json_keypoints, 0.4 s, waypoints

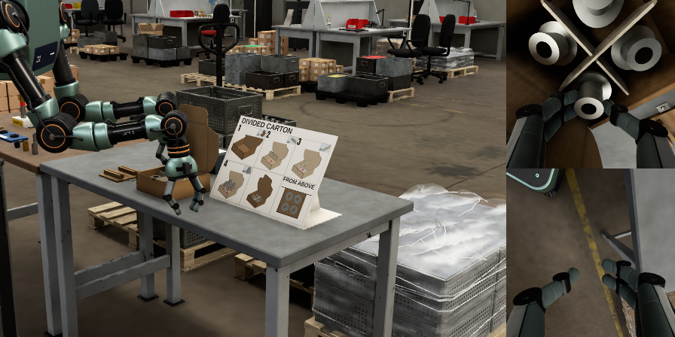R 562 -252 931, 12 -6 -99, 85 52 7, 29, tips 0 -24 145, 12 23 147, -12 23 147. L 468 298 899, 7 24 -97, -100 1 -6, 29, tips 0 23 145, 12 -23 146, -12 -24 146. Base. Camera 732 -1999 1548, 1 96 -28, 100 0 1
{"right": {"points": [547.7, -245.3, 1050.1, 540.6, -265.0, 929.3, 582.8, -239.4, 932.8], "thumb": [0.0, -23.8, 145.3], "index": [11.5, 22.7, 146.5], "middle": [-11.5, 22.8, 146.6]}, "left": {"points": [460.2, 269.4, 1015.6, 443.4, 298.1, 897.7, 492.6, 297.6, 900.9], "thumb": [0.0, 23.1, 145.0], "index": [11.5, -22.8, 146.2], "middle": [-11.5, -23.6, 146.3]}, "base": [0.0, 0.0, 0.000]}

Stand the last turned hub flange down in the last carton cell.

{"right": {"points": [548.2, -246.3, 1050.5, 540.4, -265.1, 929.7, 583.0, -239.8, 933.2], "thumb": [0.0, -24.6, 145.8], "index": [11.5, 22.5, 146.7], "middle": [-11.5, 22.5, 146.5]}, "left": {"points": [459.1, 267.2, 985.0, 450.0, 297.5, 868.0, 484.4, 297.1, 870.3], "thumb": [0.0, 10.1, 141.0], "index": [11.5, -12.8, 143.2], "middle": [-11.5, -12.6, 143.3]}, "base": [0.0, 0.1, -0.001]}
